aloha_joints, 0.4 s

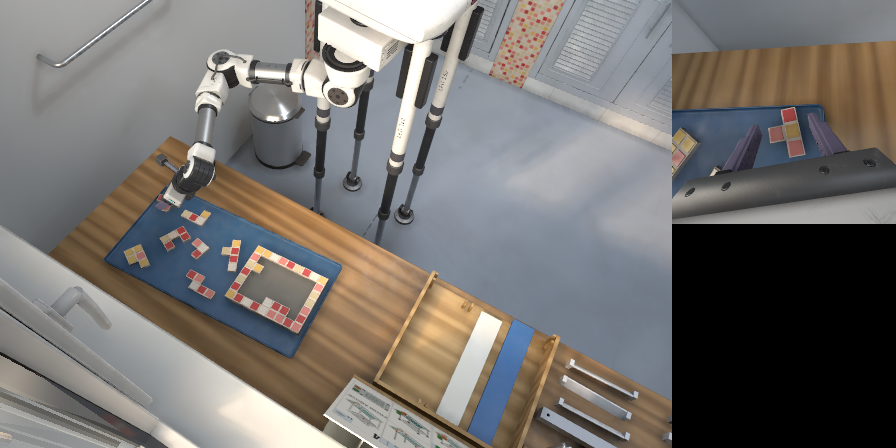R joints 73 84 -95 110 -135 98 105, 734 -269 45, 23 -58 -78, -93 -36 0, 65. Torso joints 566. Base. Camera 1126 572 1263, -44 -28 -85, -60 80 5
[1.273, 1.458, -1.666, 1.923, -2.359, 1.710, 1.834, 0.59, 0.566, 0.000, 0.000, 0.000]

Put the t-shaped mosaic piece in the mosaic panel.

[1.262, 1.437, -1.695, 1.900, -2.386, 1.688, 1.843, 0.59, 0.566, 0.000, 0.000, 0.000]
